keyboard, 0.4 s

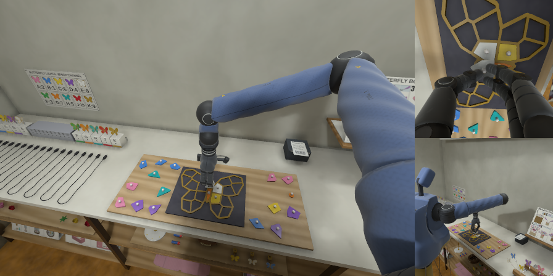R 5 702 566, 0 100 0, -20 0 -98, 2, tips 0 -14 176, 15 13 178, -15 9 177. Head -17 38. Camera 779, 0 62 78, 100 0 0

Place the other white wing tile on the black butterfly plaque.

> a31 f13 w3 e1 x1
